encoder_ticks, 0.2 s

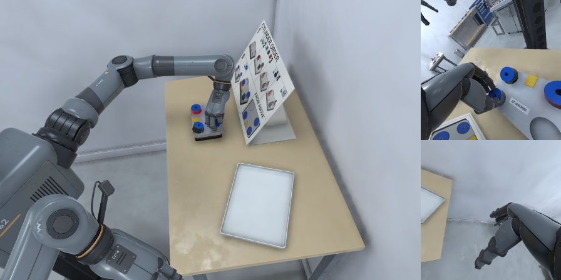R joints 82 44 -46 121 65 -111 82, 503 -6 310, 0 0 -100, 100 0 0, 96, tips 17 -13 122, 29 106 123, 6 107 125, -18 107 121. L joints -27 84 28 82 122 -99 -100, 330 586 67, 1 0 -100, -9 100 0, 21, tips 18 -28 123, 25 -65 123, 6 -67 124, -14 -43 57. Torso joints 610. Base. Camera 725 -72 915, -34 53 -78, 89 45 -9
2982,2545,1529,3427,2786,789,2980,96,17,-13,122,29,106,123,6,107,125,-18,107,121,1743,3000,2368,2985,3437,919,913,21,18,-28,123,25,-65,123,6,-67,124,-14,-43,57,610,0,0,2048

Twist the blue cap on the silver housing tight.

2987,2538,1524,3418,2785,789,2980,96,17,-13,122,29,106,124,6,107,125,-18,107,121,1831,3010,2268,2948,3421,866,817,6,18,-39,120,25,-60,123,6,-61,122,-13,-43,57,609,0,0,2048
